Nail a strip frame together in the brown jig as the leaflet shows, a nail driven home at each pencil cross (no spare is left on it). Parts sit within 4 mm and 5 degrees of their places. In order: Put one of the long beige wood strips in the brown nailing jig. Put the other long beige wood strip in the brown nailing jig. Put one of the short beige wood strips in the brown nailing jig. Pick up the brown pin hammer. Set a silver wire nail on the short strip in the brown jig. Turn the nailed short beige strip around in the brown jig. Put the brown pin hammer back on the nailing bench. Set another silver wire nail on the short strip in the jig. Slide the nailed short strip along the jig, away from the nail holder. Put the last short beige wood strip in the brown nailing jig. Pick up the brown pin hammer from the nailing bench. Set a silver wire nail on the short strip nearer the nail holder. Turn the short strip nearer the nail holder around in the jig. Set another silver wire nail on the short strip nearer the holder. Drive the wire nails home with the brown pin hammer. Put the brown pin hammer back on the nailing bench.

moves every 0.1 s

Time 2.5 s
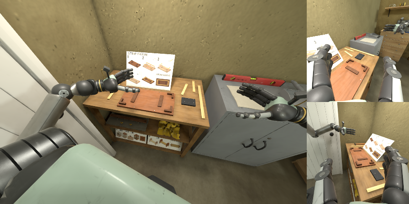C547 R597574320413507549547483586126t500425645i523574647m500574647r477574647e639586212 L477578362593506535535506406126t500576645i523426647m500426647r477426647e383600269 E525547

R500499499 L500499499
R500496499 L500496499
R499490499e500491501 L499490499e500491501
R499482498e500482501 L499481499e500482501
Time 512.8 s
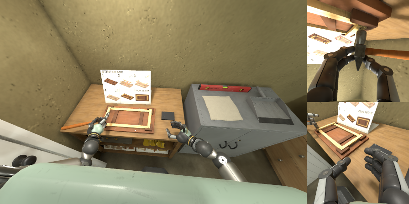C552 R534659320440542568575499566034t500473645i523525646m500524646r477525647e603621200 L406661337474532591404505471014t500518644i523486647m500487646r477422645e373594243 E505552

L496428523
L496462518
L505552483
L508580468e527551487
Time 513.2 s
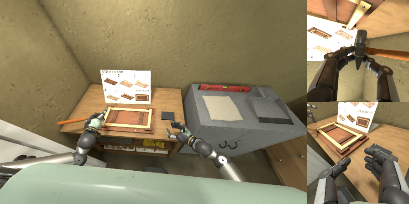C552 R534659320440543568575500566034t500473645i523525646m500524646r477525647e603621199 L406657338475535590404504472014t500518644i523486647m500487646r477422645e371590243 E505552

L502497495e501500502
L497433520e477453513
L495449523e484468510
L503537489e512523495
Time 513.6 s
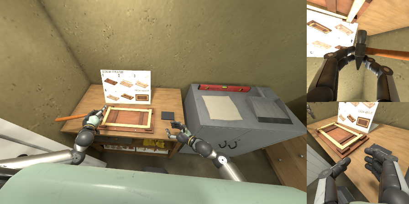C552 R534659320440542568575500566034t500473645i523525646m500524646r477525647e603621200 L406645342475534590404504472014t500518644i523486647m500487646r477422645e367583246 E505552

L508586468e529555485
L504517488e508514497
L498442514
L495440525
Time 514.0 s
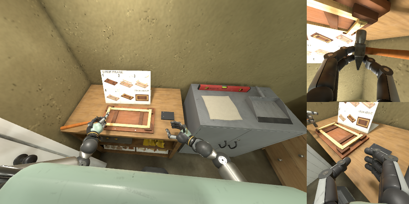C552 R534659321440542568575499566034t500473645i523525646m500524646r477525647e602621201 L406652340475534591404504472014t500518644i523486647m500487646r477422645e369588247 E505552

L501516498
L508585469
L505535482
L499452510
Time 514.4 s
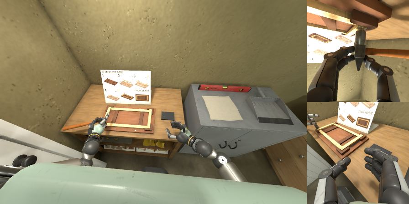C552 R534659321440542568575499566034t500473645i523525646m500524646r477525647e602621201 L407661337475533591404505472014t500518644i523485647m500487645r477422645e372594244 E505552

L495432525
L500499504e500499504
L507578473e526549489
L507553477e519535491
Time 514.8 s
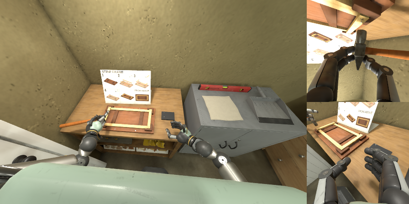C552 R534659320440543568575500566034t500473645i523525646m500524646r477525647e603621199 L407661337475534591404505471014t500518644i523486647m500487646r477422645e373593243 E505552

L499462507e488476506
L495428525e475450514
L497479512e493487505
L506569477e523544488
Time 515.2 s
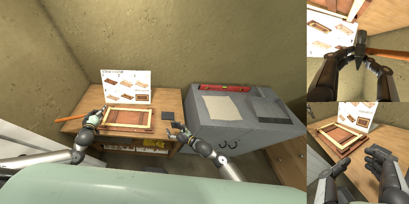C552 R534659320440542568575500566034t500473645i523525646m500524646r477525647e603621200 L406648342475535590404504472014t500518644i523486647m500487646r477422645e368584246 E505552

L508567472e524545487
L501476502e494488503
L496427523e475449515
L493430529
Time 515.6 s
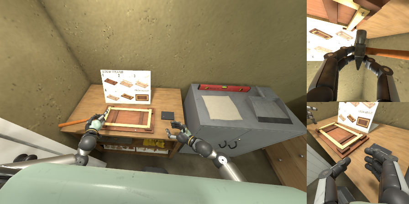C552 R534659321440542568575499566034t500473645i523525646m500524646r477525647e603621201 L406647342475534591404504471014t500518644i523485647m500487646r477422645e368585247 E505552

L499472510
hold
L501496497
L501507494
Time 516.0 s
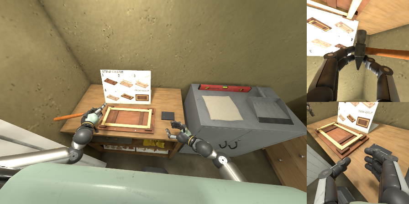C552 R534659320440542568575499566034t500473645i523525646m500524646r477525647e603621200 L405640343475535590404504472014t500518644i523485647m500487646r477422645e366579247 E505552

L504554480499500500500
L508598465498500500500
L505543482
L498447514498500500500
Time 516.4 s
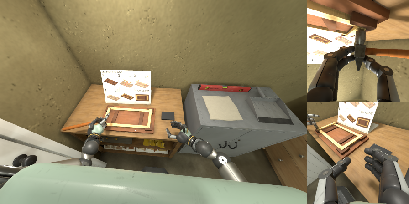C552 R534659321440542568575499566034t500473645i523525646m500524646r477525647e603621201 L407661336475534590404505472014t500518644i523485647m500487645r477422645e372593244 E505552

L495435524
L501505501e502502502
L508583471e527552489
L505535483
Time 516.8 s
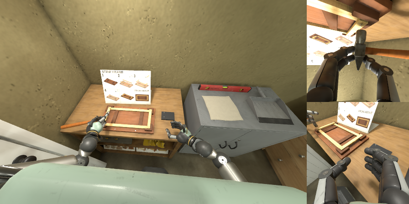C552 R534659320440543568575500566034t500473645i523525646m500524646r477525647e603621199 L407661337475535590404505471014t500518644i523485647m500487646r477422645e372593243 E505552

L498447512
R499500502 L497501507503499500500
hold
R500500500
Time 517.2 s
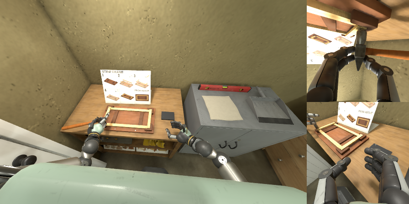C552 R534659320440542568575500566034t500473645i523525646m500524646r477525647e603621200 L406661338474532591405506470014t500518644i523486647m500487646r477422645e373594243 E505552

hold
hold
L500491502
L499480506498500500500
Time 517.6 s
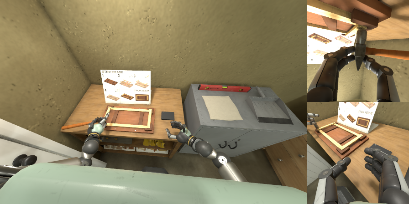C552 R534659321440542568575500566034t500473645i523525646m500524646r477525647e603621200 L406660338474533591405506471014t500518644i523486647m500487646r477422645e372594243 E505552

L498471509498500500500
L499468508498501501500
L500468508498501501500
L499468508
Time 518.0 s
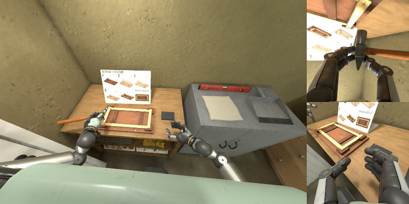C552 R534659320440542568575500566034t500473645i523525646m500524646r477525647e603621200 L406648341475536590404505471014t500518644i523486647m500487646r477422645e368584245 E505552

L499472507499500500500
L499477506499500500500
L500486503
hold
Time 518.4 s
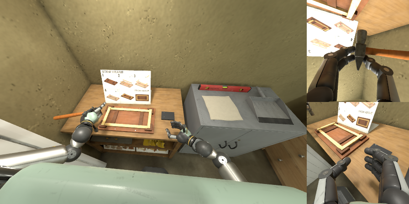C552 R534659320440542568575500566034t500473645i523525646m500524646r477525647e603621200 L405639344475537589404505471014t500518644i523486647m500487646r477422645e365577247 E505552

hold
hold
L505548482e515536495
L509598465501498500500e533571486
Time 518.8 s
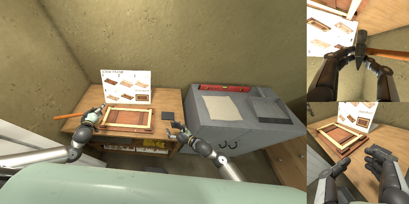C552 R534659320440542568575500566034t500473645i523525646m500524646r477525647e603621200 L405647342474537589404505471014t500518644i523486647m500487646r477422645e367582246 E505552

L509572472
L501476505501499501500
L497427524
L498471513500500500500
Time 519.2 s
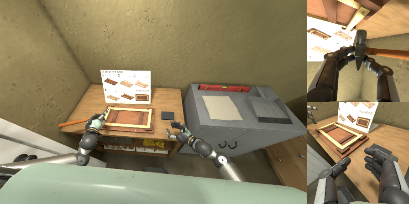C552 R534659321440542568575499566034t500473645i523525646m500524646r477525647e603621201 L406647342473536589405505469014t500518644i523486647m500487646r477422645e368586247 E505552

L506563478
L507569472e522542489
L500478502e494488506
L496427523e475450515
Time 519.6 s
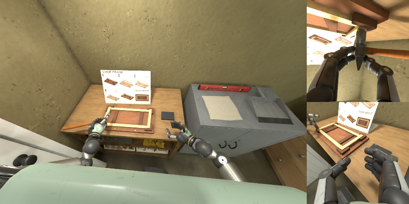C552 R534659321440542568575499566034t500473645i523525646m500524646r477525647e602621201 L407658338473536589405505469014t500518644i523486647m500487646r477422645e371592245 E505552

L497470514e491481506
L506565479e521539489
L507569473
L500478501
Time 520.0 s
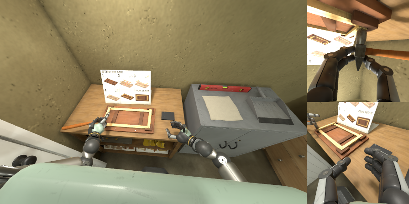C552 R534659321440542568575500566034t500473645i523525646m500524646r477525647e603621200 L407662337473534590405506469014t500518644i523486647m500487646r477422645e373595244 E505552

L496427522
L497470514
L506564479e521539490
L508570472
